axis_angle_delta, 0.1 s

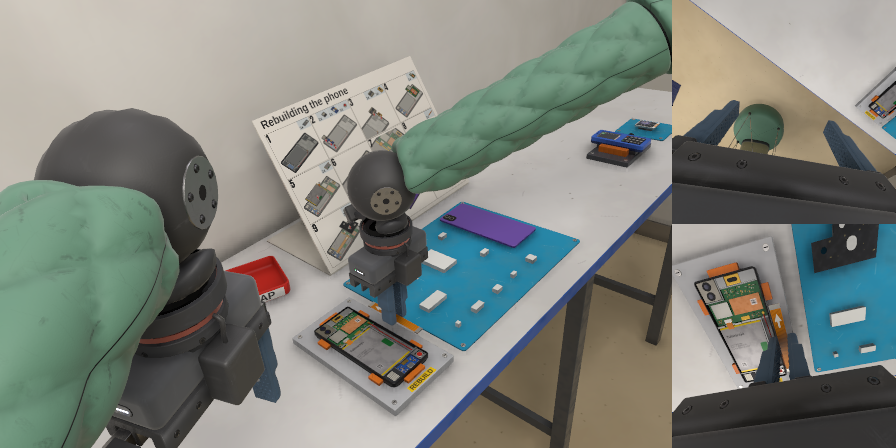R 746 -491 47, 0 -1 -100, -38 -92 1, 11. L 729 -107 243, 0 0 -100, 0 -100 0, 110. Camera 516 69 569, 41 -75 -51, -91 -40 -13

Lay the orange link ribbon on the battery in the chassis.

right position: 0.6 3.3 -0.2; rotation: 0.93 -0.36 -0.07 0.3; gripper: 1.0
left position: 0.0 0.0 0.0; rotation: 0.70 -0.28 0.66 0.1
